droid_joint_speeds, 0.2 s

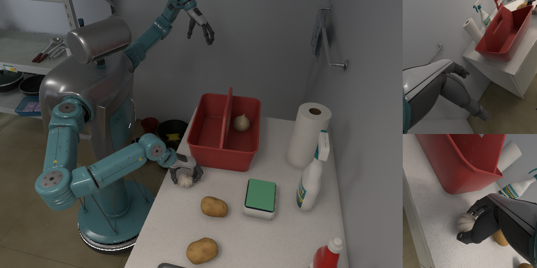R joints 93 69 -76 119 77 -62 22, 512 -254 28, -1 0 -100, 86 50 0, 50, tips 15 13 125, 21 78 125, 3 78 126. L joints 124 80 -58 107 104 -103 14, 400 390 273, 0 0 -100, -94 34 0, 96, tips 15 12 123, 21 -106 124, 4 -106 125. Torso joints 219. Camera 731 -941 840, -18 75 -64, 97 24 1

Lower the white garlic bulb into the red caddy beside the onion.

[0.24, -0.09, 0.18, -0.12, 0.28, -0.33, -0.08, 0.63, 0.000, 0.000, 0.000, 0.000, 0.000, 0.000, 0.000, 0.000, 0.000, 0.00, 0.00, 0.00, 0.00, 0.00, 0.00, 0.00, 0.00, 0.000, 0.000, 0.000, 0.000, 0.000, 0.000, 0.000, 0.000, 0.000, 0.000]
